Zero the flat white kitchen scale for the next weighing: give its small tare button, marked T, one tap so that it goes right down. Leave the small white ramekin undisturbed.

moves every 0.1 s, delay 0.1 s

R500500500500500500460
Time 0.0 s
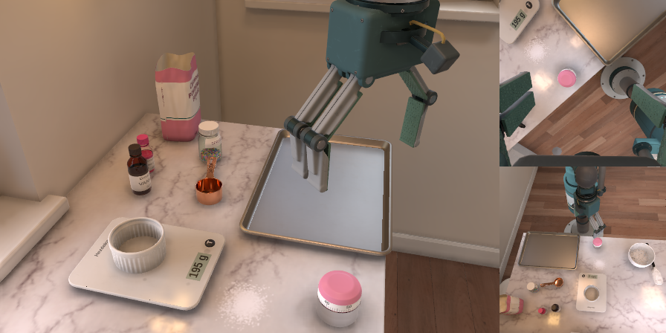C534 R538585378500600500586500551164e681440371

R494501502501500500460
R484502506502499501460
R473505510502497502500
R465508513503496503460
R457511516505497504460
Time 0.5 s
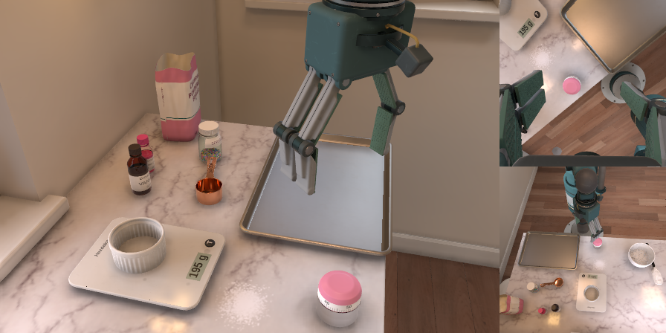C534 R529586381498600502585500553125e675440371

R453513517505497504460
R453516517505496504460
R453519517505496504460
R454521516505496505460
R455524516505496505460
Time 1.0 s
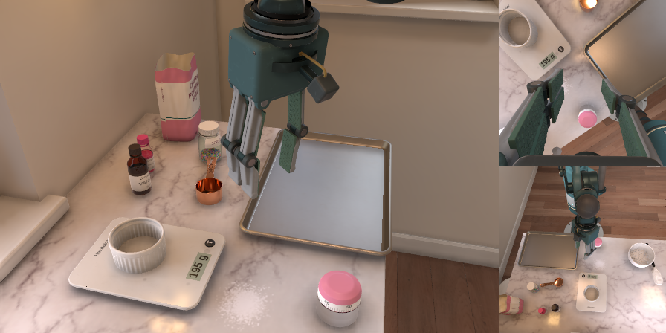C534 R503595391493599510581500559065e651445373

R459526514505496505460
R463528513505496505463
R471528510505497505500
R478526508504497504500
R485522505503498503500
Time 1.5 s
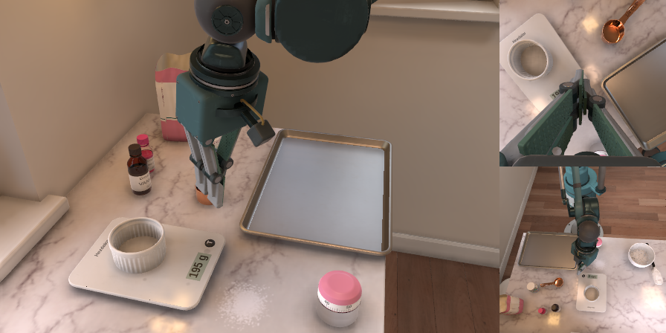C534 R483610398486597518577500564000e629453375

R490517503502499502500
R495510501
R498503501
R500500500
hold
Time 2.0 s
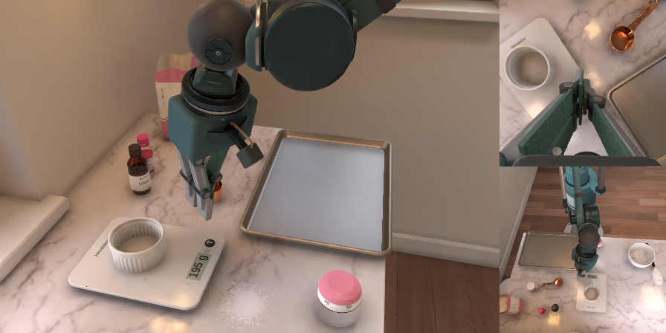C534 R480617399483597520576500565000e622457375

hold
R500504500
R500510501
R500516502
R500519501
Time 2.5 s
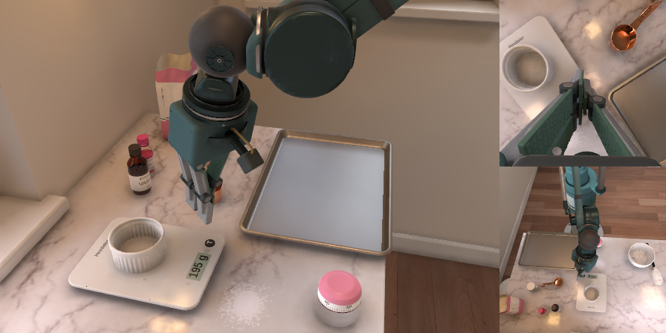C534 R480620399483597520576500565000e621457375

R500518500
R500516500
R500512500
R500510500
R500508500
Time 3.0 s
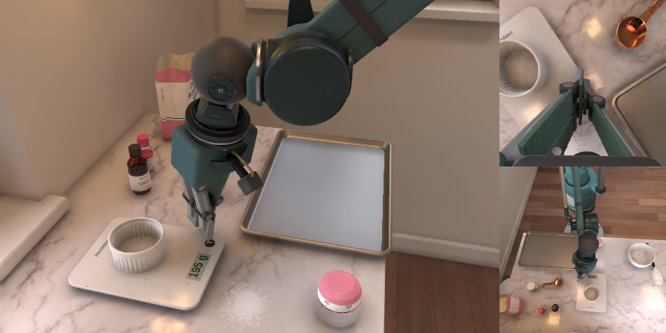C534 R480629399483597520576500565000e616460376

R500507500
R500504500
hold
R500497500
R500487500
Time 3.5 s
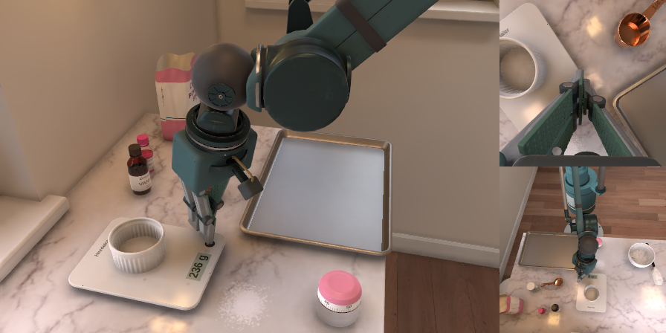C534 R480630399483597519576500565000e614461376

R501474499
R503464497500500500540
R505459494500500500540
R507458491501500501540
R508462490501500501540
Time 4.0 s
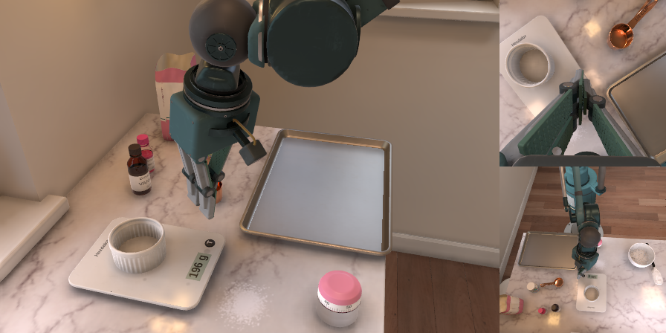C534 R481613398484597519576500565000e624456375

R509469490500500501540
R507478492500500500540
R506483493500499500540
R503491496500500500540
R502496499500500500540
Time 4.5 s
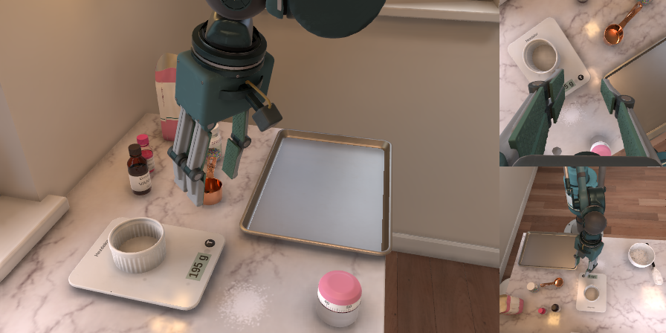C534 R485599393483597519575500566077e636450373

R500500500500500500540
R500500500500500500540
R500500500500500500540
R500500500500500500524
hold
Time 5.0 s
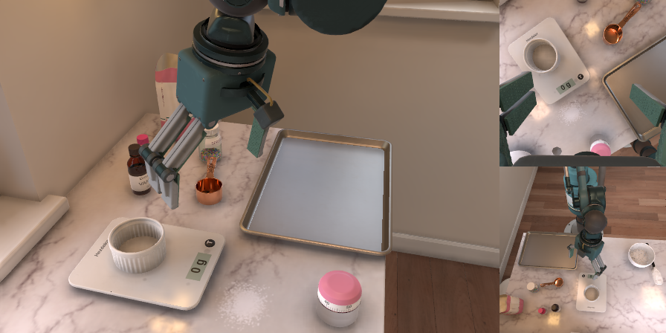C534 R485599393483597520576500566164e637450373

hold
hold
hold
hold
hold
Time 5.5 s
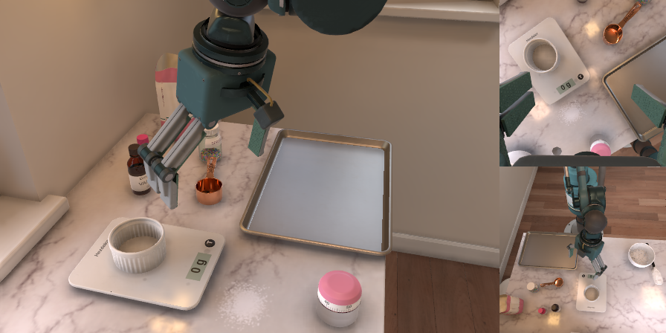C534 R485599393483597520575500566164e637450373

hold
hold
hold
hold
hold
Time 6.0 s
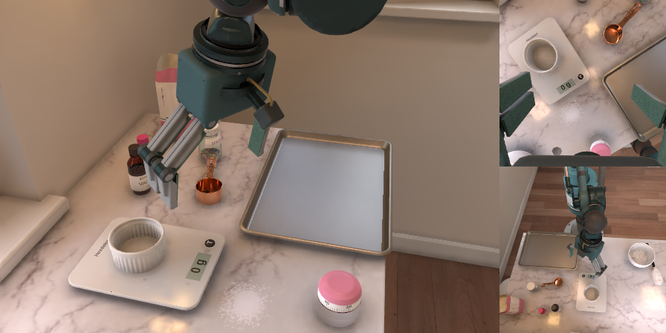C534 R485599393483597520575500566164e637450373

done
